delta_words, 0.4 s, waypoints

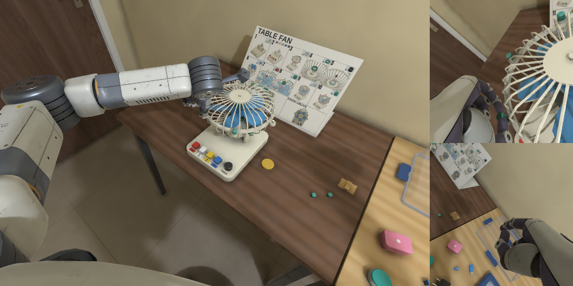R 498 205 13, 0 100 0, 29 0 96, 0, tips 33 78 94, 29 110 121, 5 41 64, -10 38 59, -22 37 54. L -42 454 498, 0 100 0, 34 0 -94, 2, tips 18 -34 106, 19 -57 109, 7 -45 63, -10 -43 56, -22 -42 51. Base. Head 17 50. Camera 629, 0 77 64, 100 0 0

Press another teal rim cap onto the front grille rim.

R tipaway 0i500499501m500499500r500500500l500500500 L down 14 near 1 close 2t502486493i503516489m500500500r500500501l500500500 B500500500
